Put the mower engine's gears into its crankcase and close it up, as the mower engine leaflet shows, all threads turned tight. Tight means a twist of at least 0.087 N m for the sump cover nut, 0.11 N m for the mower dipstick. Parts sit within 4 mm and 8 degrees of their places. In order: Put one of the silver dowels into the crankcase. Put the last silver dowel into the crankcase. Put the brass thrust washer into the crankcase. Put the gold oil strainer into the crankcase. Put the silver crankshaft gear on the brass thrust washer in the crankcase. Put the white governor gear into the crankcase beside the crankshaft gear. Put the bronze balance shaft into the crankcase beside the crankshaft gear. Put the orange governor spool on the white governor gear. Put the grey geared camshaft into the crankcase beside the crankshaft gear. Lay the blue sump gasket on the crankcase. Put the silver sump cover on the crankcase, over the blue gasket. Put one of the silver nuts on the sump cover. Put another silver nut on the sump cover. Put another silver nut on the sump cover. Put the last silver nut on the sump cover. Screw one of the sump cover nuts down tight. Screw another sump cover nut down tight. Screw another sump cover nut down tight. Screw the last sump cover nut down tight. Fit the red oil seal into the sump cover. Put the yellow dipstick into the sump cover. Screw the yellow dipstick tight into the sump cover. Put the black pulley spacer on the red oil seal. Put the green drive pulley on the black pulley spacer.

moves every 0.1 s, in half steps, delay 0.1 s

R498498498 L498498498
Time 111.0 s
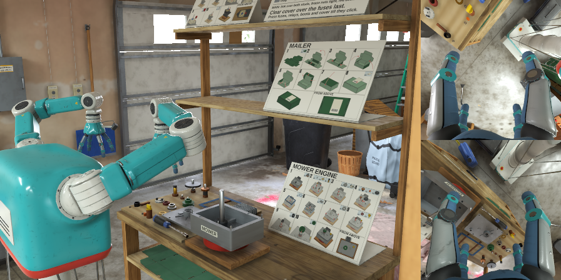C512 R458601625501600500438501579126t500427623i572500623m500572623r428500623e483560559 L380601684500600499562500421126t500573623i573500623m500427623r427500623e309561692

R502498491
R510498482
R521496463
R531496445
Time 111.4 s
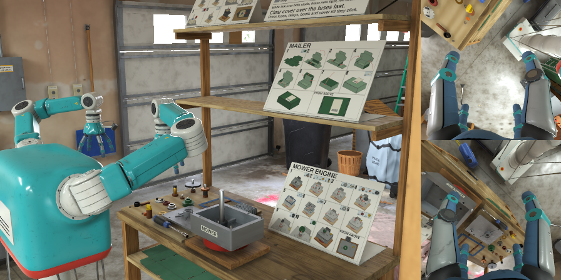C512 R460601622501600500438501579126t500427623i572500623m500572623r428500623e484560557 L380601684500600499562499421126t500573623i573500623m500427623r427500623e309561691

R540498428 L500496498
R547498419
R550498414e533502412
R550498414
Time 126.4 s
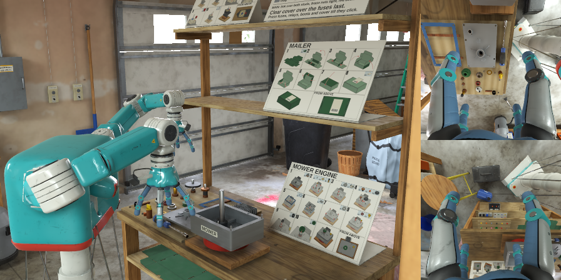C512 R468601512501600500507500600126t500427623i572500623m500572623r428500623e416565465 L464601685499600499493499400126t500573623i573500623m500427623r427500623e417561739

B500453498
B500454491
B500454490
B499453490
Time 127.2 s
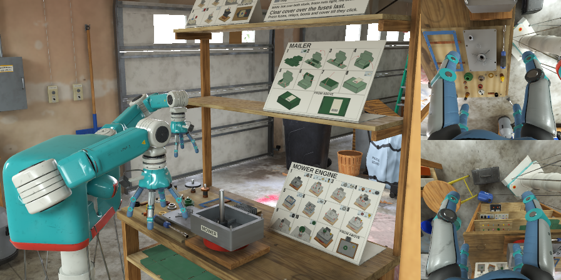C512 R463601509501600500512500599126t500427623i572500623m500572623r428500623e410565463 L468601682499600499488499401126t500573623i573500623m500427623r427500623e424561737

B500451499
B500451496
B499451494
B499451493
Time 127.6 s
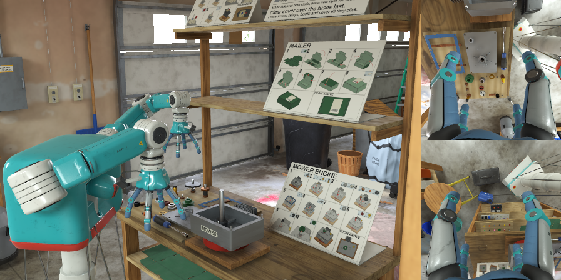C512 R463601508500600500513500599126t500427623i572500623m500572623r428500623e409566463 L469601681499600500487499401126t500573623i573500623m500427623r427500623e426561737

B500451490
B500451493
B500450501
B499450502
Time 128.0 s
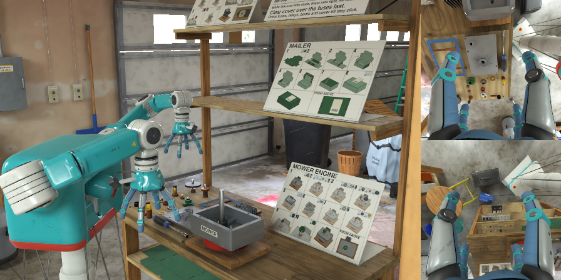C512 R461601505501600500516500599126t500427623i572500623m500572623r428500623e405565463 L472601678499600500484500401126t500573623i573500623m500427623r427500623e430561736

B499450500
B499451494
B499451492
hold
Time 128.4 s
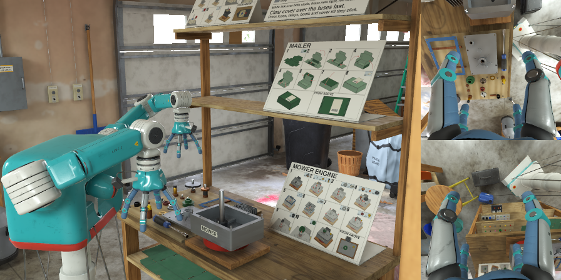C512 R461601506501600500515500599126t500427623i572500623m500572623r428500623e406565463 L471601679499600500485499401126t500573623i573500623m500427623r427500623e428561736

hold
B499450494
B499450482
R498498498 B498450462
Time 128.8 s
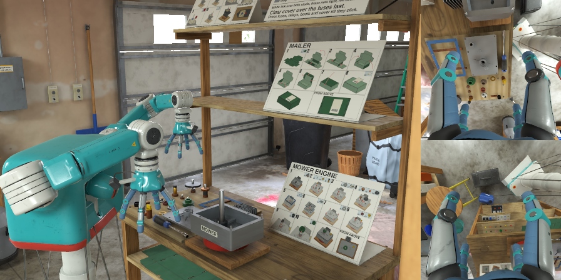C512 R460601505501600500516500599126t500427623i572500623m500572623r428500623e404565463 L472601678499600500484499401126t500573623i573500623m500427623r427500623e430561735

L501498496 B498449455
B498448457
B499447470
B500445492
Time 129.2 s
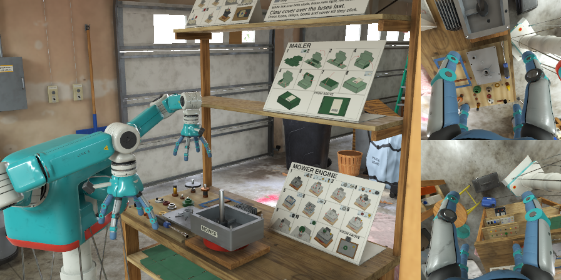C512 R446601495501600500530500595126t500427623i572500623m500572623r428500623e385566461 L483601664499600500470500405126t500573623i573500623m500427623r427500623e450561727

L498498502
R498496502
L495496503
hold
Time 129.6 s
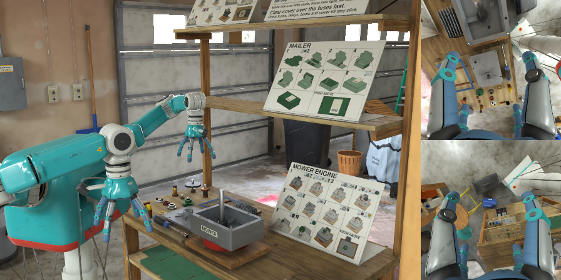C512 R446601494500600500532500595126t500427623i572500623m500572623r428500623e384566461 L485601663499600500469500405126t500573623i573500623m500427623r427500623e452561726

hold
hold
hold
hold
